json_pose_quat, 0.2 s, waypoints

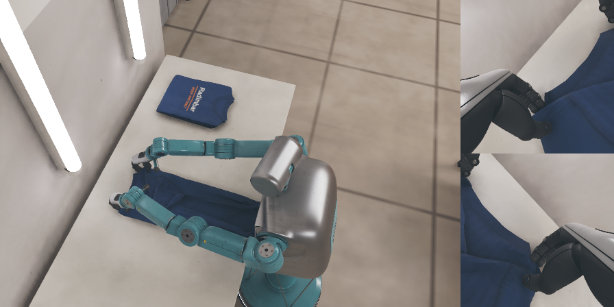R 756 -104 17, -3 0 -100, 100 8 -3, 25, tips 15 25 124, 21 64 126, 4 65 125. L 766 103 17, -3 0 -100, -99 14 3, 25, tips 14 -25 125, 21 -65 126, 4 -65 126. Base. Camera 143 825 1726, 12 -55 -83, -96 -27 4
{"right": {"position": [0.756, -0.104, 0.017], "rotation": [0.011, -0.680, -0.733, 0.011], "gripper": 0.025, "thumb": [0.015, 0.025, 0.124], "index": [0.021, 0.064, 0.126], "middle": [0.004, 0.065, 0.125]}, "left": {"position": [0.766, 0.103, 0.017], "rotation": [0.011, 0.655, -0.756, -0.012], "gripper": 0.025, "thumb": [0.014, -0.025, 0.125], "index": [0.021, -0.065, 0.126], "middle": [0.004, -0.065, 0.126]}, "base": [0.000, 0.000, 0.000]}

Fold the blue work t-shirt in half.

{"right": {"position": [0.755, -0.105, 0.011], "rotation": [0.011, -0.681, -0.733, 0.011], "gripper": 0.016, "thumb": [0.015, 0.029, 0.124], "index": [0.021, 0.057, 0.126], "middle": [0.004, 0.060, 0.125]}, "left": {"position": [0.765, 0.104, 0.011], "rotation": [0.012, 0.655, -0.755, -0.012], "gripper": 0.015, "thumb": [0.015, -0.031, 0.125], "index": [0.021, -0.059, 0.126], "middle": [0.004, -0.059, 0.126]}}
